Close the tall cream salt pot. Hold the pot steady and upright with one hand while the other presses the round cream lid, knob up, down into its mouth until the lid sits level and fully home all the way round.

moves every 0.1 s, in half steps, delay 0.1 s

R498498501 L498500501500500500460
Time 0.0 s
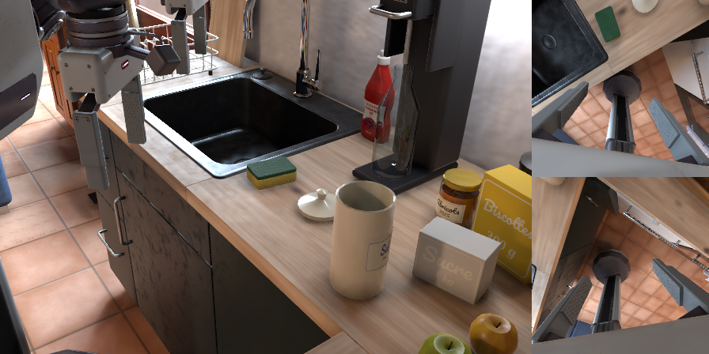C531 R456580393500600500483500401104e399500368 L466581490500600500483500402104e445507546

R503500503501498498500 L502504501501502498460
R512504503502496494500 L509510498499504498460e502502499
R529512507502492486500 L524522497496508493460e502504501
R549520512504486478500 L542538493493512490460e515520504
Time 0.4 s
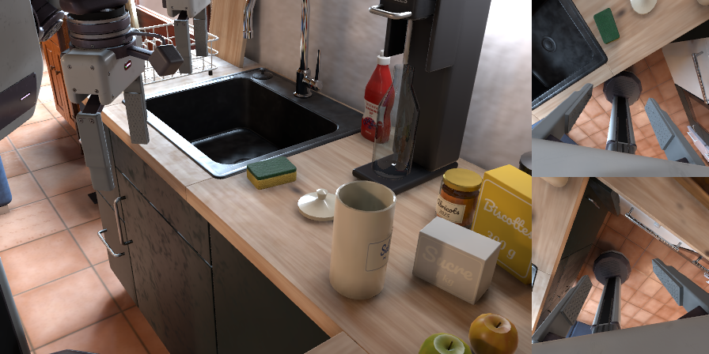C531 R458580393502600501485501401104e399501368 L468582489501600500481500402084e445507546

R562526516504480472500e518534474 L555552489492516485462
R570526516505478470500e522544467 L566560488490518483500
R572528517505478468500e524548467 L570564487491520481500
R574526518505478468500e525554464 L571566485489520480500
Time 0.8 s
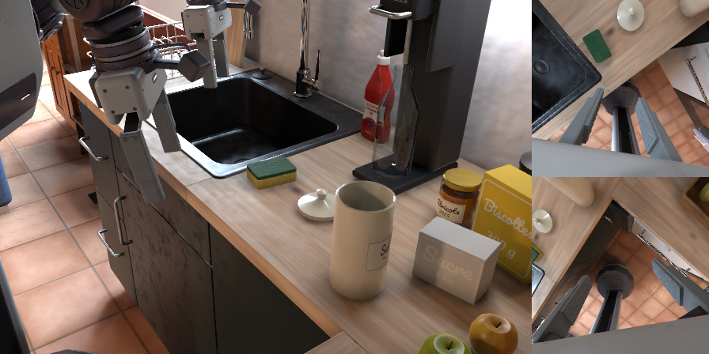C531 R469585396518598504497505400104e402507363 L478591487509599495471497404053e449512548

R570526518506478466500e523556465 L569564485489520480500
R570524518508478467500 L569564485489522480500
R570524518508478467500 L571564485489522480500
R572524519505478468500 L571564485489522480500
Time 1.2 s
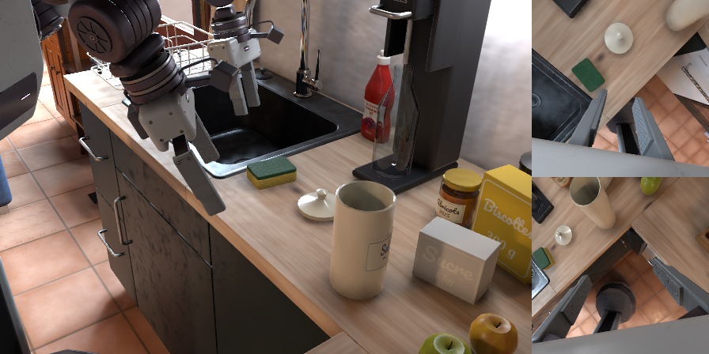C531 R486591399540591514516508402104e406517356 L494606484521596484455495411042e456522549

R572524519505478468500 L571564485490520478500
R571522521506478466500 L571564485490520478500
R567522520506478466500 L569562485489520480500
R565522519505478468500e520552487 L569562485489522480500e519562506
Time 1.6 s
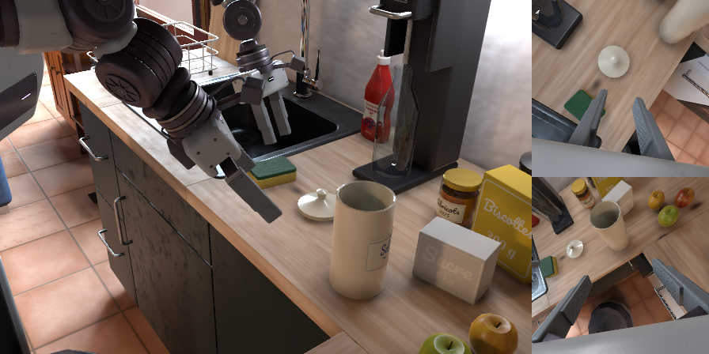C531 R499596403553581523530507405104e409527352 L507618481530592476444496417042e461534551

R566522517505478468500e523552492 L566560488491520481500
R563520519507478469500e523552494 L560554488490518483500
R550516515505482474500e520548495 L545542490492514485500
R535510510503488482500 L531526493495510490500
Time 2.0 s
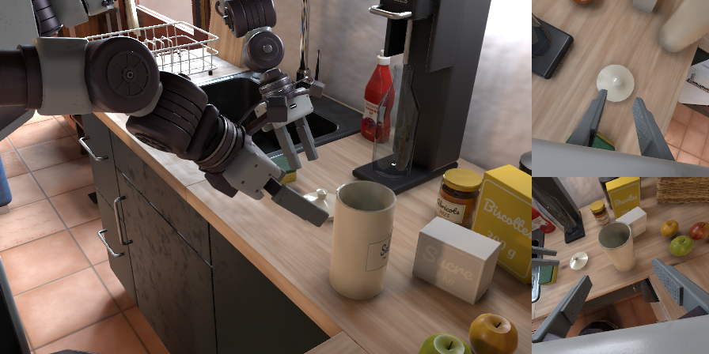C531 R514601407566566536547502412104e413537350 L521631478537586464432499427042e464545552

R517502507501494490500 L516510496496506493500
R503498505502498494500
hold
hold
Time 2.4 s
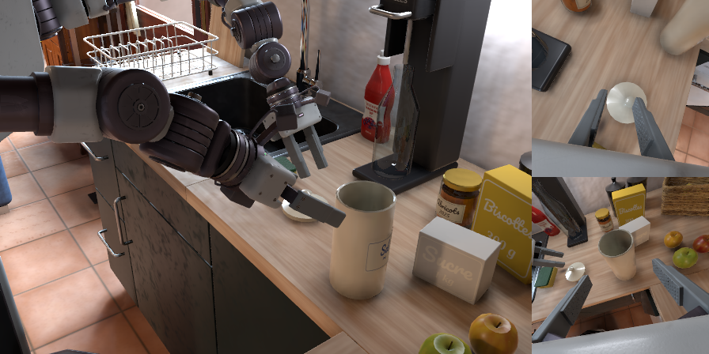C531 R517602407568562539550500414104e414541349 L525634477539584461429500429042e465550553

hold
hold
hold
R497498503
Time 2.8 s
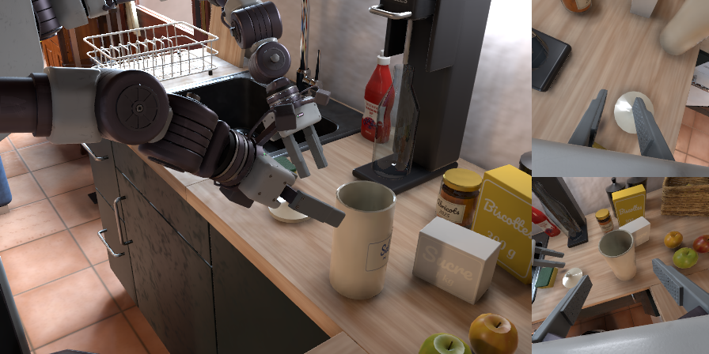C531 R517602407568561540550500413104e414541349 L525634477539584461429500429042e465550553

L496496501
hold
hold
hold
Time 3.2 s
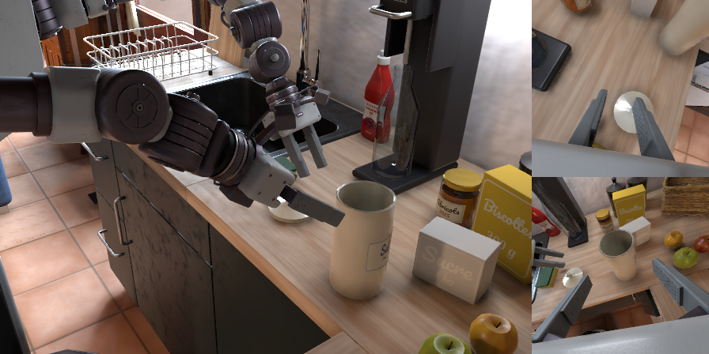C531 R517602408568561540550500413104e414541349 L524634477539584461429500429042e465550553

R501502504501500496500 L494500500
R506508508504500493500 L488502499
R515518513509500484500 L476504497
R524526517513498477500 L468504495
R528534519517498472500 L457508491
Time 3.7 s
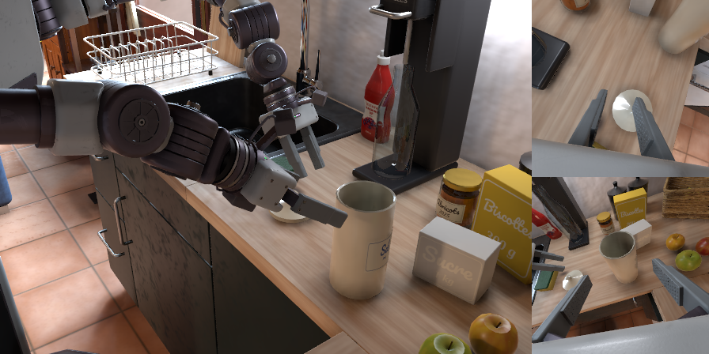C531 R519603409571557541550500414104e415545348 L523634476539583461429500429042e464550553

R530534519520500468500 L451510488501500502500
R532534520520500468500 L456518485
R533534522518500468500 L470524483
R547532531517500470500 L487530486e510516480
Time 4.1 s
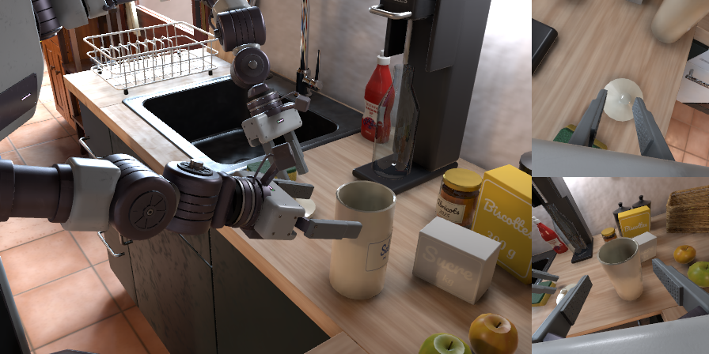C531 R525611413580536547551500414104e417561348 L514636474538584462429500429042e464551554

R563532539517502472500 L501528488
R570524546513500479500e565570569 L509526490
R565516542508500486500 L509526492
R549504533 L507516492
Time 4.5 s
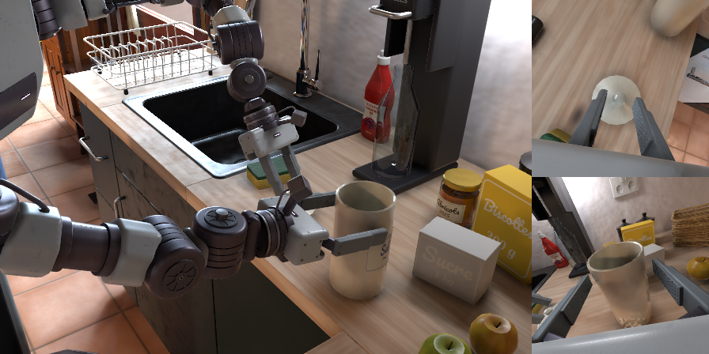C531 R537618420585516550551500414104e426577356 L514643471538584462429500429042e466554551

R529502523 L504510495
R512498510
hold
hold
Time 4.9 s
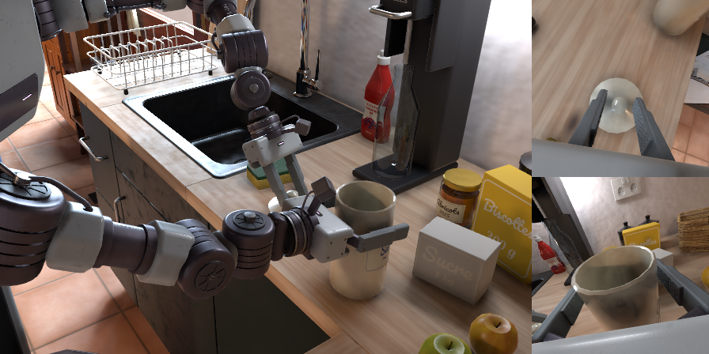C531 R545619424585513551551500414104e432581364 L515646470538584462429500429042e467556549

R498498501500500500460 L498498501500500500460
R499498502500500500460 L498498501500500500460
R498498501500500500460 L498498501500498500460
R498498499500500500460
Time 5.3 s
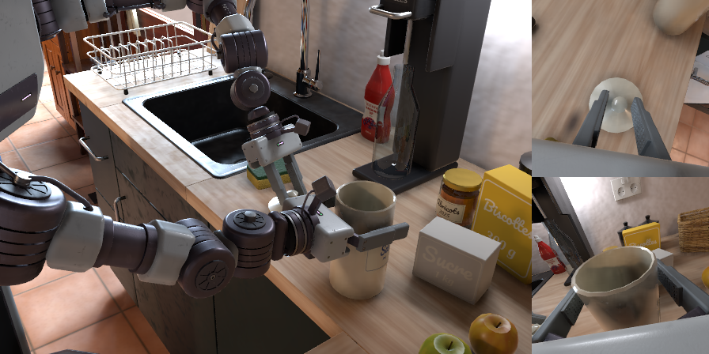C531 R545619424585513551551500414099e432581364 L515646470538584462429500429033e467556549

R496498499500500500460 L498498499
R498498501498500499490
R498498501498500499490
R498498501500500500490
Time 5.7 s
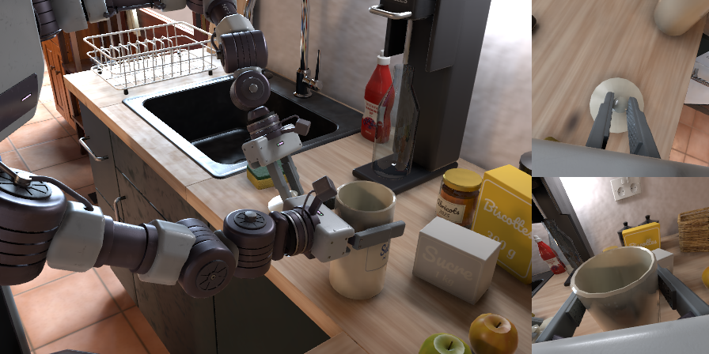C531 R545619424585513551551500414089e432581364 L515646470538584462430500429021e467556549

hold
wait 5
L497496503
hold
hold
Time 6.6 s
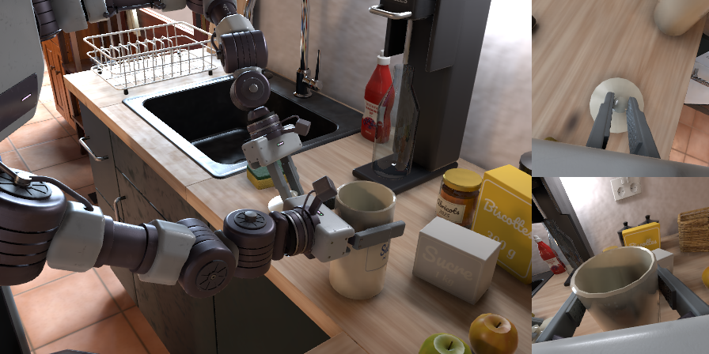C531 R545619424585513551551500414089e432581364 L515646470538584462430500429021e467556549

hold
L498484501
L498464499
L501434496e494456500
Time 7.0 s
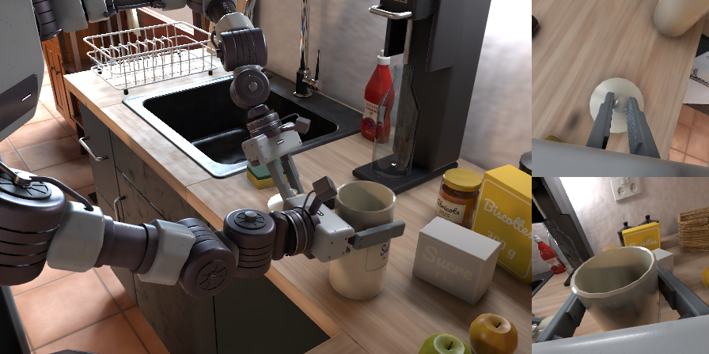C531 R545619424585513551551500414089e432581364 L515644470538584462430500429021e467556549

L503408490e494444492
L512394474e495436476
L519394458e498440456
L525400443e502446438
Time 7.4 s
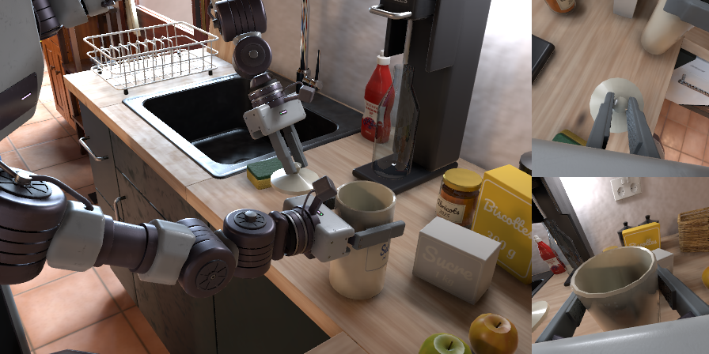C531 R545619425585513551551500414089e432581364 L517626467538584462430500429021e465546548

R496498499 L529404436e502452430
L532408434e500458423
L533408430e496458415
R498498501 L535418425499500498500
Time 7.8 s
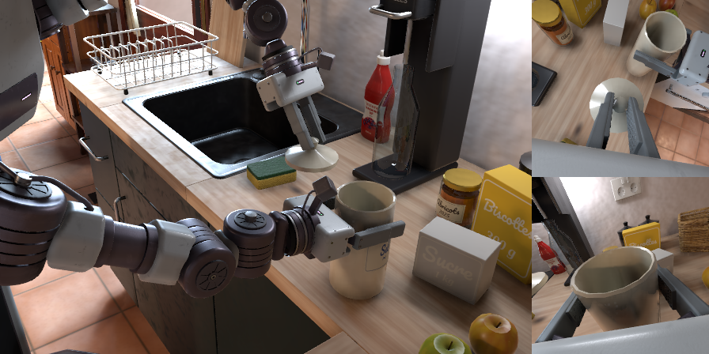C531 R545619424585513551551500414089e432580364 L522610456538584462430500429021e465535535

L539428418
L544448407
L547466403
L546488405
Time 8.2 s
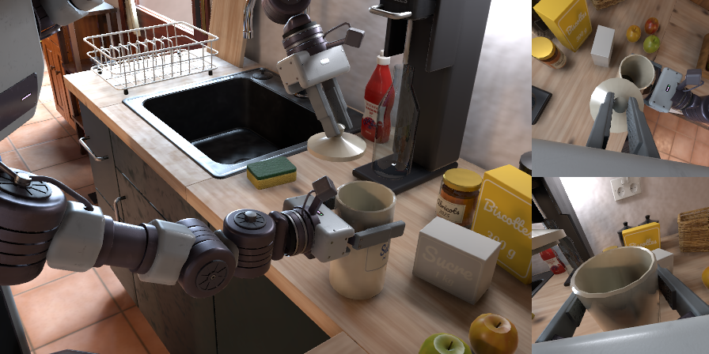C531 R545619424585513551551500414089e432581364 L532595436538584462430499429021e464530515

L544500415e467554334
R498498501 L532506434e463564356
L522500454e466568388
L508498479
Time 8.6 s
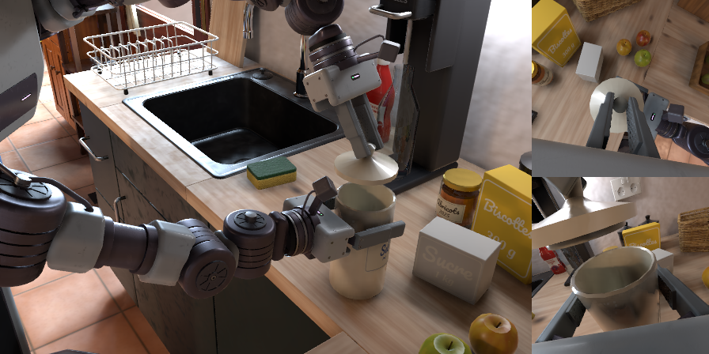C531 R545619424585513551551501414089e432580364 L540595420538584462430499429021e458538484

L499496496
hold
hold
hold
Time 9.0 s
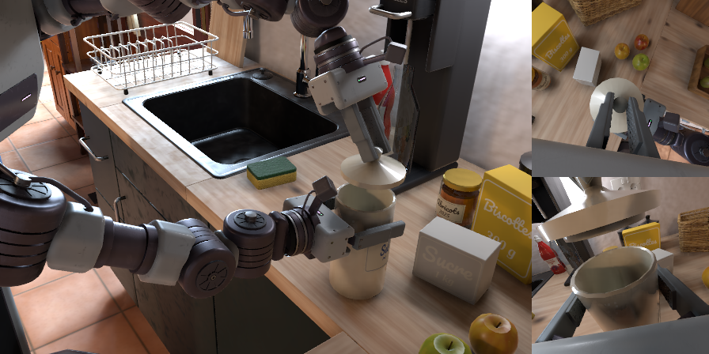C531 R545619424585513551551500414089e432581364 L541594417539584462430500429021e455543477

hold
L491514508e506504508
L489526509500502500500e511502518
R498498501 L489534509e515506521
L491530510
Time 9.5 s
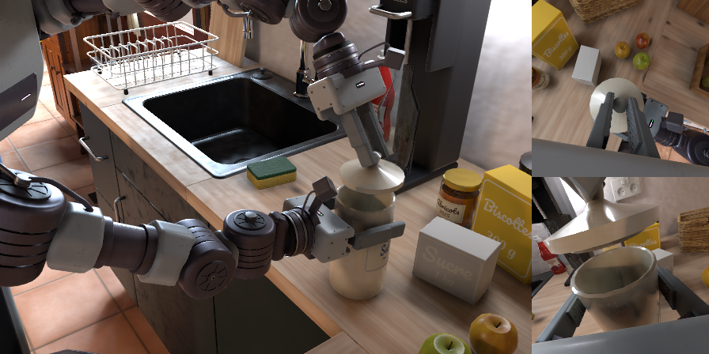C531 R545619424585512551551501414089e432581364 L541597417539584462430500429021e456542479

L490520507
hold
hold
L494498505
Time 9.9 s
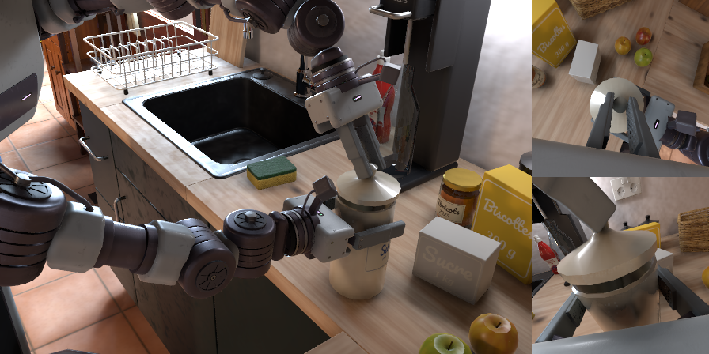C531 R545619424585513551551500414089e432581364 L540601418538584461429500429021e458542482

hold
hold
hold
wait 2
L491500508
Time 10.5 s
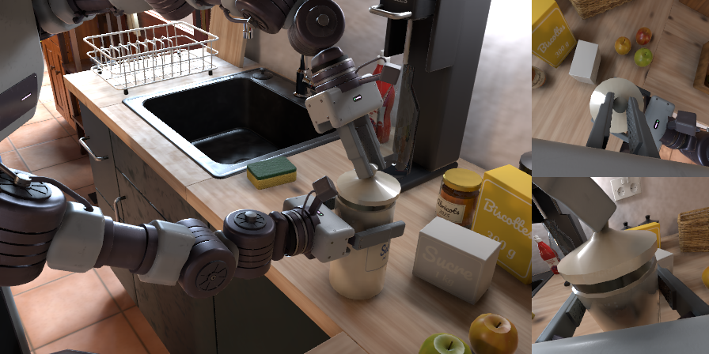C531 R545619424585513551551500414089e432581364 L540601418538584462429500429021e458542482

L489500509
hold
hold
hold
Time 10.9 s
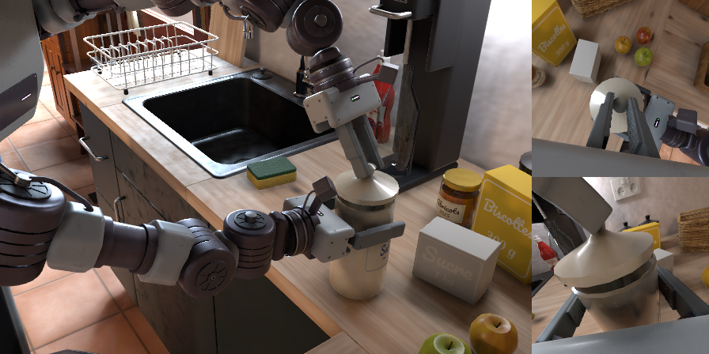C531 R545619424585513551551500414089e432581364 L540602418538584461429500429021e459541484

L495500503
L495506503
L493514502
L493520502501498498500
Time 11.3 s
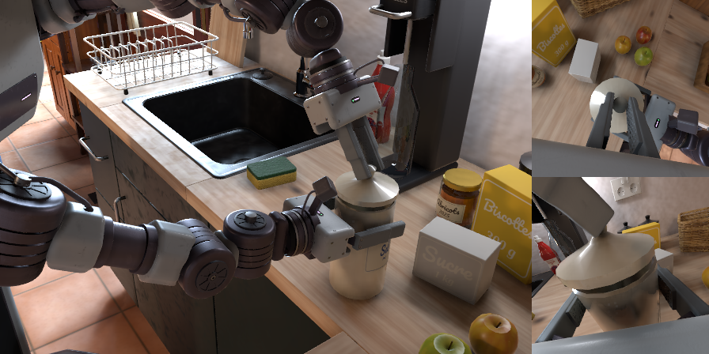C531 R545619424585513551551501414089e432581364 L540603418538584462429500429021e459542483

L494522505
L494520505
L494526507
hold
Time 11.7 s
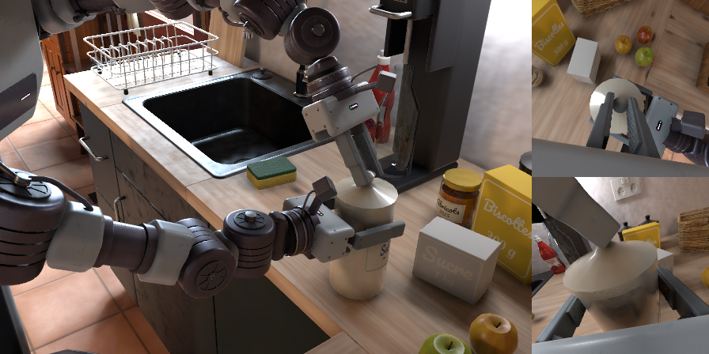C531 R545619424585513551551500414089e432581364 L540604418540583461430501429021e459543484

L494528507501500502500
hold
hold
L494514507
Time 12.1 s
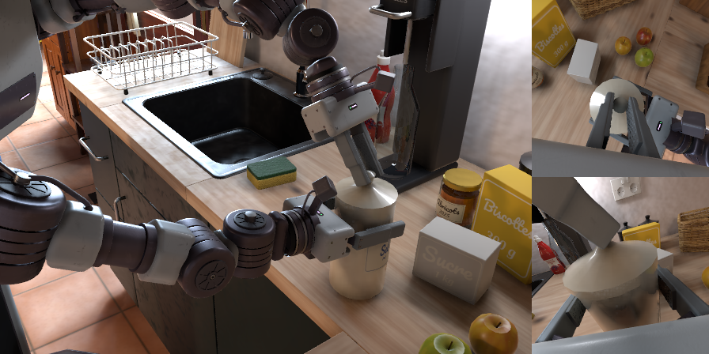C531 R545619424585513550551500414089e433581364 L540604418541582461430501429021e460543485

R498498501499500498515 L494504507503500505521
L494502507
R497498503500500500500
L492494506
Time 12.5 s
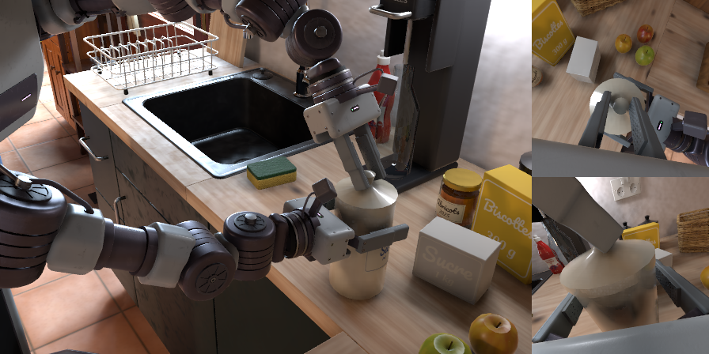C531 R545619424586512550551500414103e432581364 L540605418539584462430500429034e459544483

hold
hold
R496498501
R487496494 L492496506
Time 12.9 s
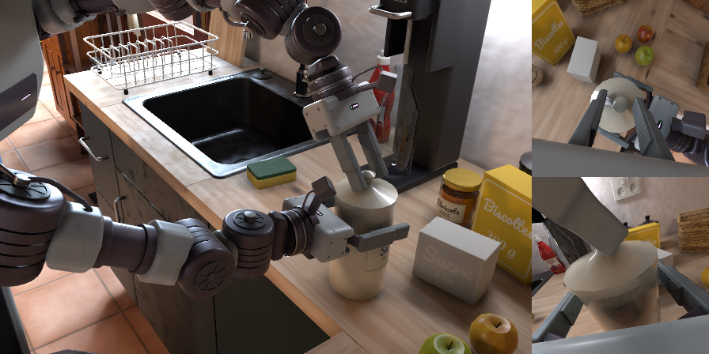C531 R545619424585512550551500414104e432581364 L540604418539584462430500429042e459543483

R471494485 L489488509
R444488471 L483476516
R420482460498500501500e448472441 L477464520
R406478450493500508500 L471452527
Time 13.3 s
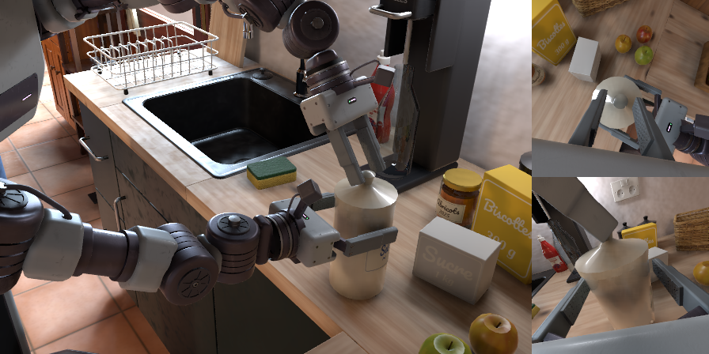C531 R538618420586513550550500414104e428579359 L538602419539584462430500429042e460540486

R403474449489500516500 L470444531
R410474453487500523500 L470442533
R421474462484500527500 L470442531
R443482473484500525500 L473450528
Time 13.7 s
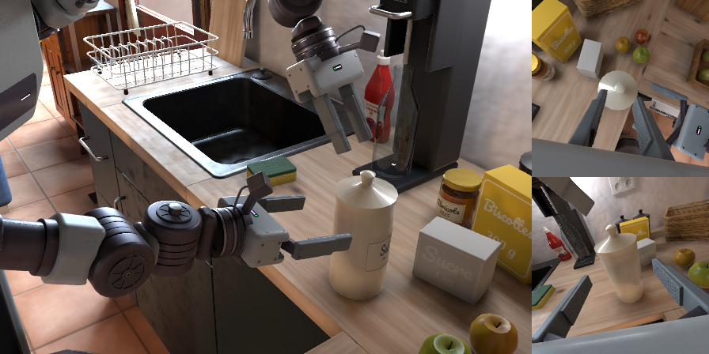C531 R519613410584526548550500413104e413568345 L533591424539584462430500429042e460531496

R461490482489500518500 L479458523e491470518
R481496492 L485472516e491478510
L490482512
hold
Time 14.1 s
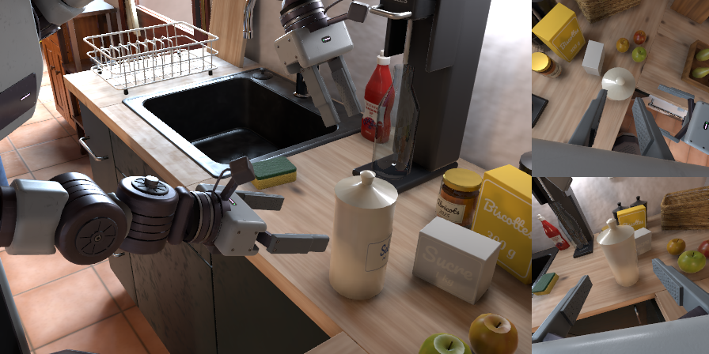C531 R513611406581537546550499413104e406560340 L529583428539584462430500429042e458523501

L496496505
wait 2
L495498503
hold
R498496501 L498498499
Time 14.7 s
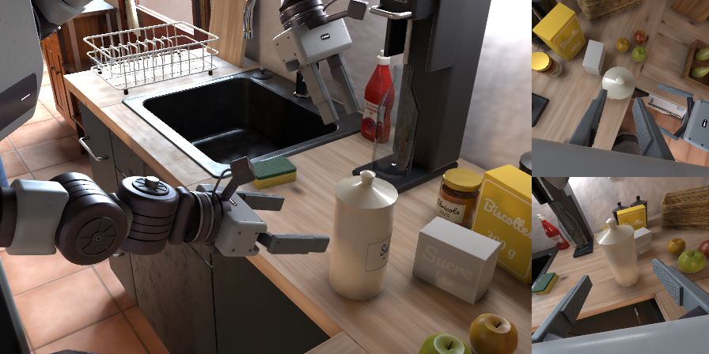C531 R513611406581537546550499413104e406560340 L529583428539584462430500429042e458523502

hold
hold
hold
hold
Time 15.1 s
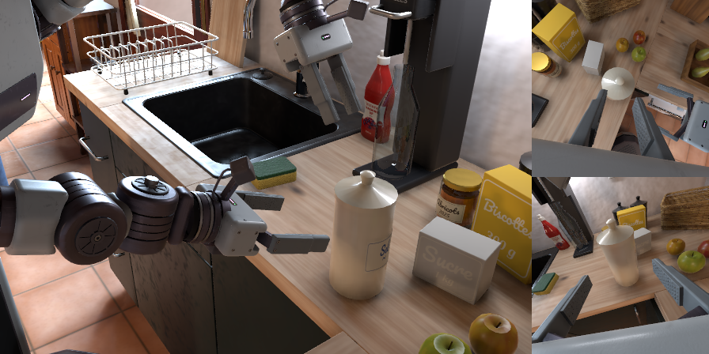C531 R513611406581537546550499413104e406560340 L529583427539584462430500429042e458523501

hold
hold
hold
hold
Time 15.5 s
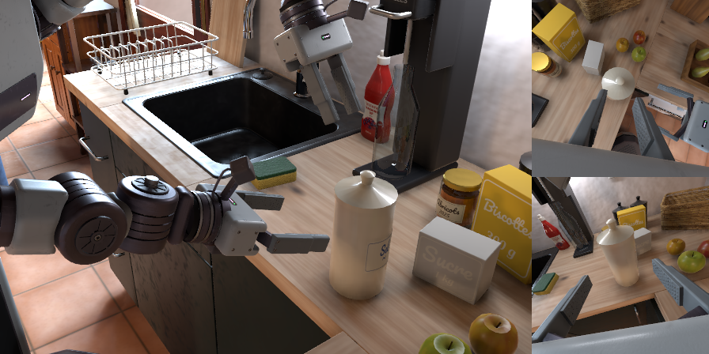C531 R513611406581537546550499413104e406560340 L529583428539584462430500429042e458523502

hold
hold
hold
hold
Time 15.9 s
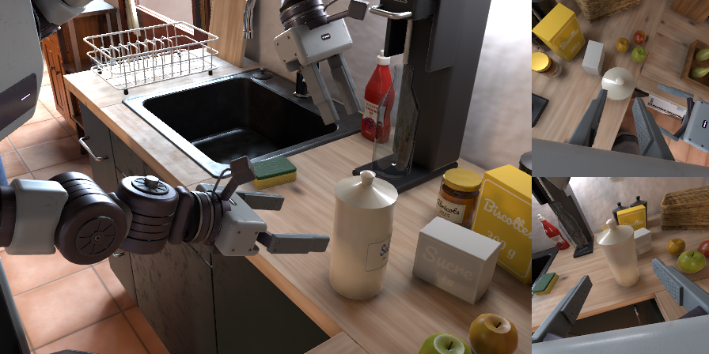C531 R513611406581537546550499413104e406560340 L529583428539584462430500429042e458523502

done
